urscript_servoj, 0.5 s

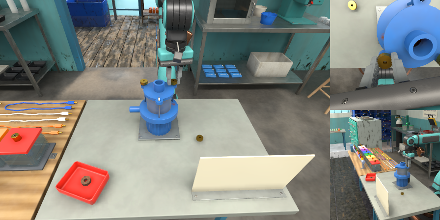R joints -1 -29 120 0 90 168, 357 2 219, 0 0 -100, 21 -98 0, 24. Camera 927 -60 582, -75 4 -66, 4 100 2
servoj([-0.0099, -0.5134, 2.0893, -0.0033, 1.5659, 2.9355])
rq_move(199)

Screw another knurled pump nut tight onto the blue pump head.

servoj([-0.0082, -0.5148, 2.0913, -0.0021, 1.5635, 2.1093])
rq_move(174)
